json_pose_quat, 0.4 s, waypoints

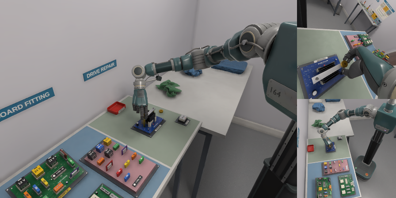R 378 -451 100, 0 -1 -100, 16 99 -1, 25, tips 15 28 124, 25 68 126, 5 68 126, -10 43 56, -22 42 51. Base. Camera 542 304 681, -21 -82 -53, -97 24 1
{"arm": {"position": [0.378, -0.451, 0.100], "rotation": [0.002, 0.078, 0.997, -0.003], "gripper": 0.025, "thumb": [0.015, 0.028, 0.124], "index": [0.025, 0.068, 0.126], "middle": [0.005, 0.068, 0.126], "ring": [-0.010, 0.043, 0.056], "little": [-0.022, 0.042, 0.051]}, "base": [0.000, 0.000, 0.000]}

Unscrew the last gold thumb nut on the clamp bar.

{"arm": {"position": [0.376, -0.451, 0.101], "rotation": [0.001, 0.491, 0.871, -0.003], "gripper": 0.032, "thumb": [0.015, 0.023, 0.124], "index": [0.024, 0.070, 0.126], "middle": [0.006, 0.071, 0.125], "ring": [-0.010, 0.041, 0.061], "little": [-0.021, 0.039, 0.057]}, "base": [0.000, 0.000, -0.001]}
